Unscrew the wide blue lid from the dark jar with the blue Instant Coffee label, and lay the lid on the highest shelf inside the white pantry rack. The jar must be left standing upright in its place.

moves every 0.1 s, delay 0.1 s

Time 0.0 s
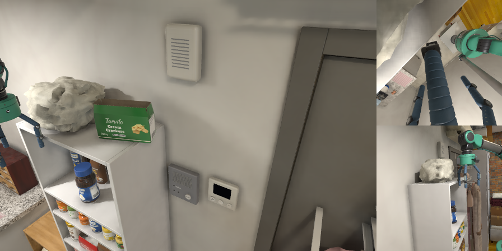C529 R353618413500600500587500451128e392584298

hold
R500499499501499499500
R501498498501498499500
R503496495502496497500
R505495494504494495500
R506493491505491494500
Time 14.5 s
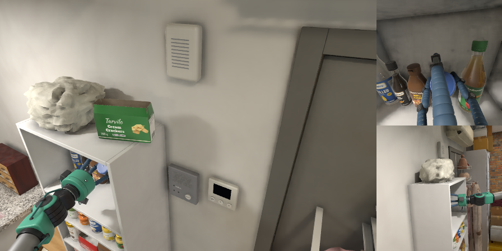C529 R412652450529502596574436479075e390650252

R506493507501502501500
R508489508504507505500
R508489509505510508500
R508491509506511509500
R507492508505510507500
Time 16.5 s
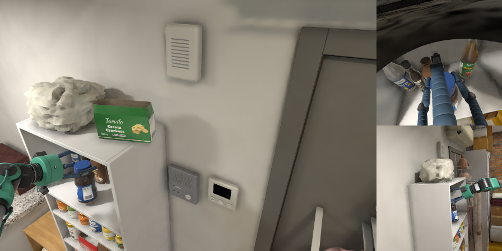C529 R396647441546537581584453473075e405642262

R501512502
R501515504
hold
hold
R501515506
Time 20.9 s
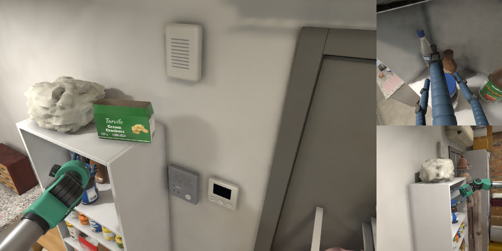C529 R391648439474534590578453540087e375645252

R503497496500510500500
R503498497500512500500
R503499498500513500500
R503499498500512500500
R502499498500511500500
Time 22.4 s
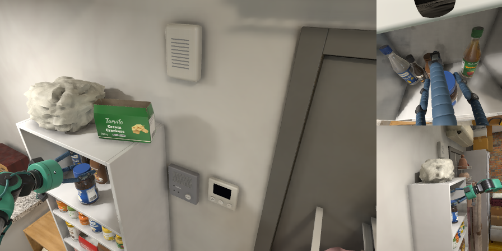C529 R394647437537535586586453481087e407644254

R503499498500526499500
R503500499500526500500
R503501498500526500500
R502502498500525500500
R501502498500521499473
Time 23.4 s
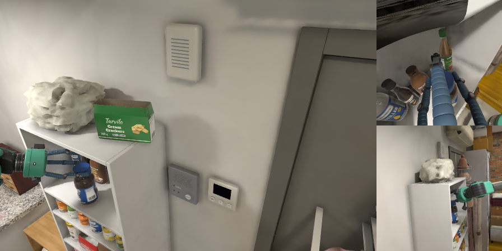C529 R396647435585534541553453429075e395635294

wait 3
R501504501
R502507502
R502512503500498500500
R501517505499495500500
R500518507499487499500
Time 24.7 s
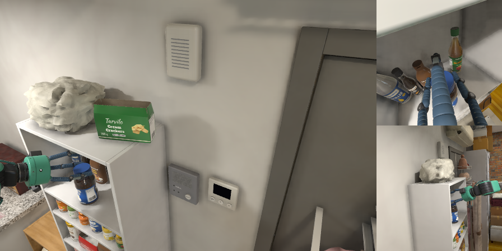C529 R396647436568533565572455447075e406639274

R498520509497473498500
R498521508497474497500e485517456
R498520507498478497500e479513466
R499520508498483497500
R500521509497485496500
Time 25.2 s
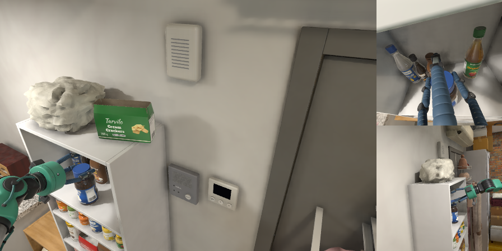C529 R394647436527533591589456490075e403647248

R500521508497487496500
R501520508498489497500
R501521508498490497500
R501520508498490496500
R502521509498490496500
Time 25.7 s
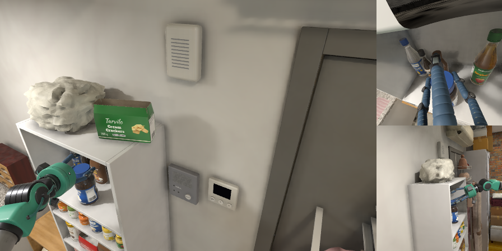C529 R393647436505533594589456511075e391648242

R502520508498490496500
R502520508498489496500
R502519508498488496500
R501519508499488496500
R501516507499489496500
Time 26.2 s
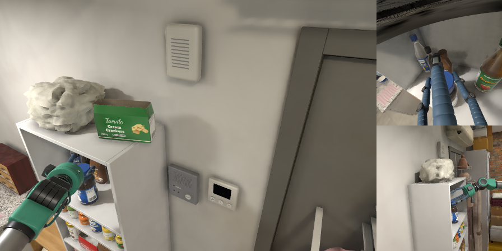C529 R393647436488533594586456527075e378648245

R501511506499490496500
R501507505500493496500
R500504504
R500502503501500496512
R501502503501500497500
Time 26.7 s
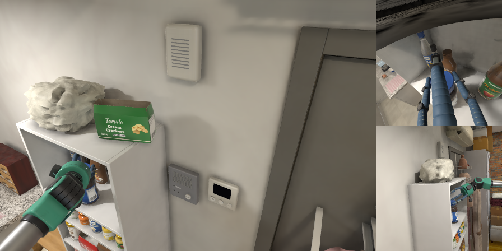C529 R392647437473534590580455541075e373646251

hold
hold
hold
hold
R500500500500502499500
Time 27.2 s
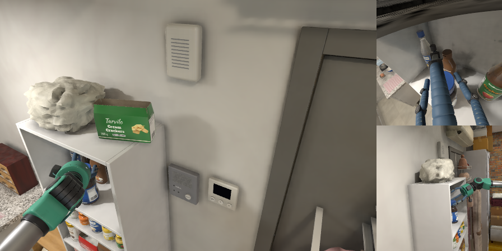C529 R392647437473534590578453541087e373646251

R501500500500505500500
R501500500500508500500
R502500501500511500500
R502499500500512500500
R502499500500512500500
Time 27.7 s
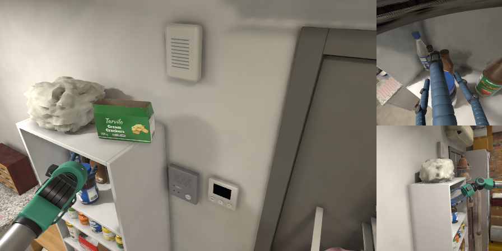C529 R392647438484534593582453532087e378647247

R501500500499512500500
R501500500500511500500
R502499500500511500500
R501500500500511500500
R501500500500511500500
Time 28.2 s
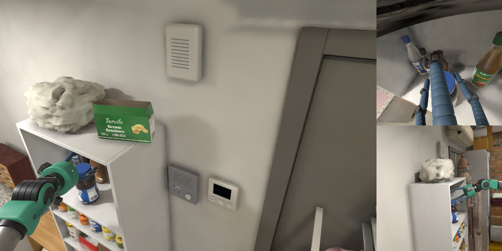C529 R393647438502534594587453515087e390647243

R502500500500512500500
R503499499500514500500
R503499500500515500500
R503500500500518499500
R504500500500523499500
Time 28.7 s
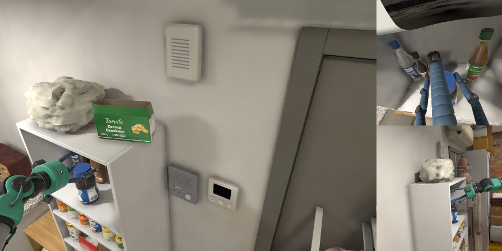C529 R394647437526535590588453492087e403646249

R504500500500525500500
R503500499500526500500
R503500498500526500500
R502501499500526499500
R503501498500526499500
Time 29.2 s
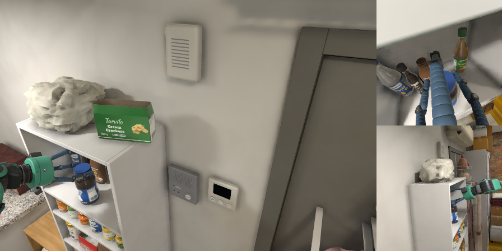C529 R396646437559534573578453459087e406639272

R502502498500524500473
R502502498499519500500
R501502498499513500500
R501502499500508500500
hold
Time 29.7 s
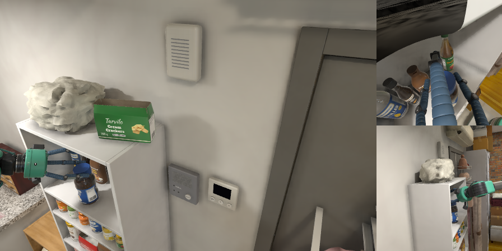C529 R396646435584534543554453430084e396635293

hold
hold
hold
R500503501
R501506502499499500500
R501509503499498500500
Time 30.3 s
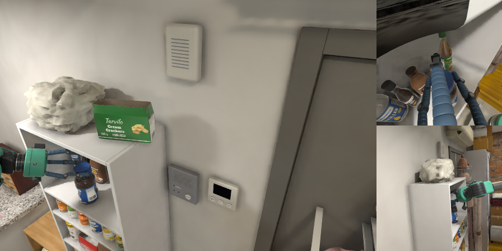C529 R397646435585534541553454429075e395635294

R501513504499495500500
R500514506499488499500
R500515507498481499500
R500515508498476499500
R499515508498474499500
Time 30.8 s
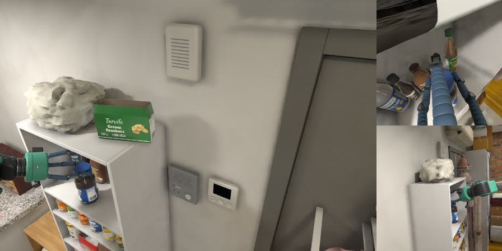C529 R397646436577533554563455437075e400636285

R499515507498474499500
R498516507497473499500
R497516507497473498500
R497516506497474498500
R498516506497478497500
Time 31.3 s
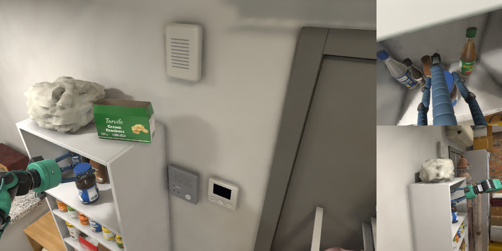C529 R395646437539533586587455478075e407644257

R499516506498482497500
R499516507498484497500
R499517506498486497500
R499516506498489496500
R500516506498490497500
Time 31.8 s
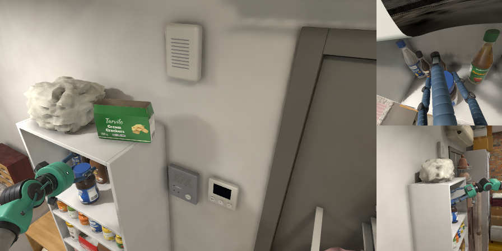C529 R394646437510533594589455506075e395648243

R501517506498490497500
R501516506498490497500
R501516506498489496500
R501516506498488496500
R500516506499488496500
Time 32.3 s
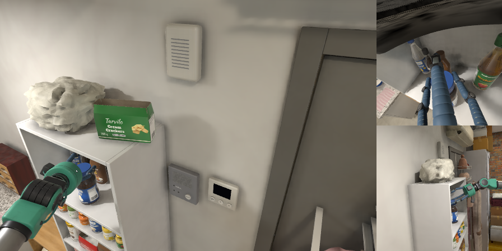C529 R393646437492533594587456523075e383647243

R500515506499488496500
R500513505499489496500
R499509504500490496500
R499506504500493496500
R500503503500497496512
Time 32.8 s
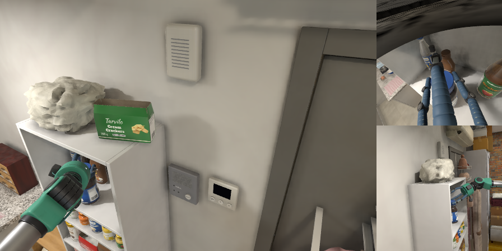C529 R392646437474533591580456540075e373646250

hold
hold
R500500501
hold
R501500500500502499500
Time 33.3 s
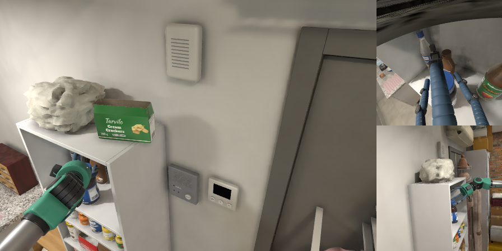C529 R392647437473534590578453541087e373645252

R501501501500506500500
R501500501500510500500
R502499501500512500500
R502499501500513500500
R501500500500512500500
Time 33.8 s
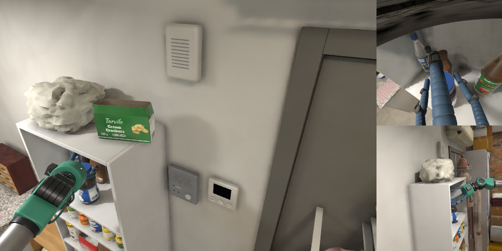C529 R393647438485534593583453530087e378646247

R501499500500511499500
R502499500500511499500
R502500500500511500500
R501500500500510500500
R502500500500511500500
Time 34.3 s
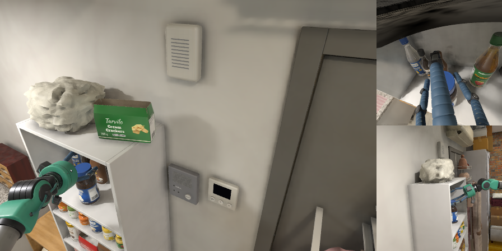C529 R394647438507535594588453511087e391647244

R502500500500514500500
R502499500500515500500
R503499500500516500500
R504500500500520500500
R504500500501524500500
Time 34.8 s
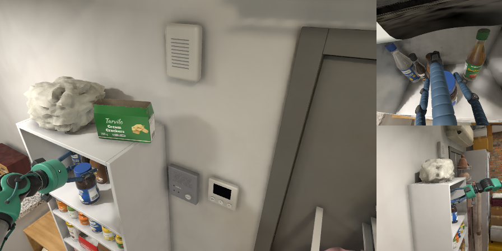C529 R395647438532535588587453487087e403645250

R503500500501525500500
R503500498500526500500
R504500498500526499500
R503501498500526499500
R502501497499525500500
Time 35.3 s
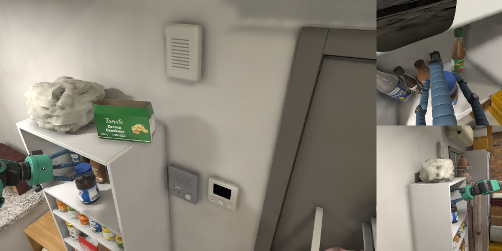C529 R396646437568534565572453449087e405638274

R501501498499523500473
R501502498499517500500
R501502498500511500500
Re493506512
Re497507505
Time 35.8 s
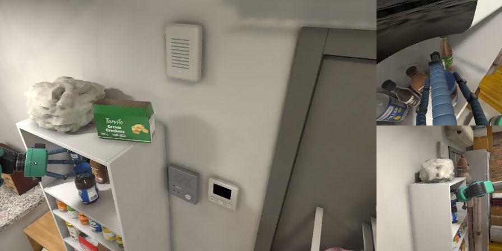C529 R397646436585534541553454429077e396635294

Re498506503
R501501500
Re498505502
hold
hold
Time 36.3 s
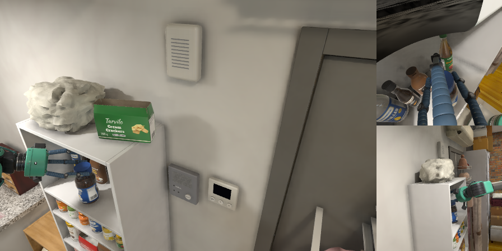C529 R397646436585534541553454429075e395635294

hold
R501503501
R501505501
R501508502499498499500
R501512504499495499500
R501513505498488499500
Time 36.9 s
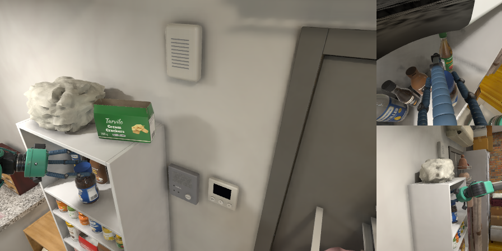C529 R397646435584534543554455429075e396636293

R500513507498481499500
R500514507498476499500
R499514508497474499500
R498514507497473499500
R497514507497473498500
